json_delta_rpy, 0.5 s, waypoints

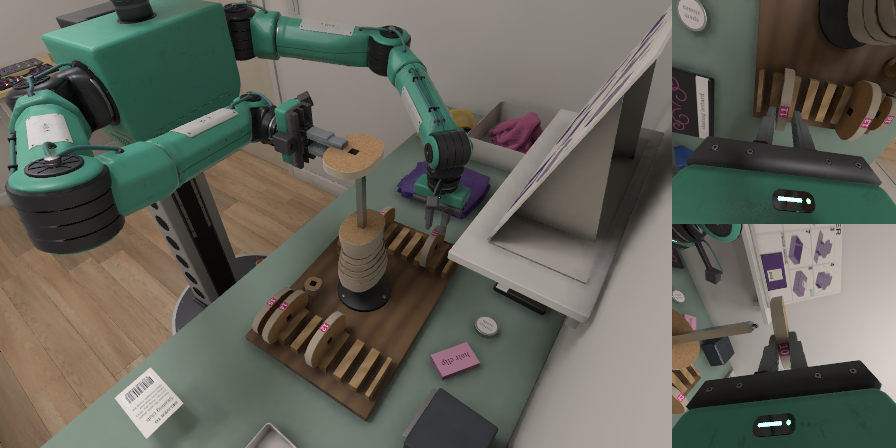R 593 -31 417, 100 0 -3, 3 0 100, 15. L 712 163 135, 0 -1 -100, -100 0 0, 24. Base. Camera 931 -480 776, -46 57 -69, 82 57 -7

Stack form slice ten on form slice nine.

{"right": {"position": {"x": -2.1, "y": 22.4, "z": -18.2}, "rotation": {"roll": 0.0, "pitch": -1.7, "yaw": 0.2}, "grip": 0.07}, "left": {"position": {"x": -0.2, "y": 0.5, "z": 0.4}, "rotation": {"roll": 0.0, "pitch": -0.3, "yaw": 0.1}}, "base": {"forward": 0.3, "left": -0.8, "turn_left": 0.0}}
